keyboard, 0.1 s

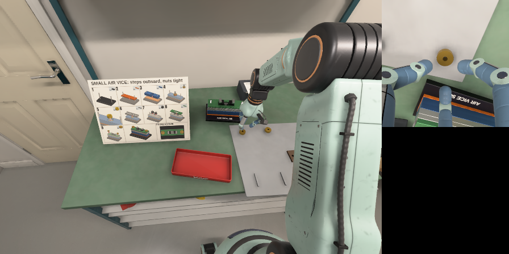R 257 621 502, 0 100 0, -98 0 20, 39, tips 0 -28 147, 23 13 146, -24 14 146. Base. Head -5 52. Camera 700, 0 79 62, 100 0 0

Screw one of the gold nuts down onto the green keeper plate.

> f5
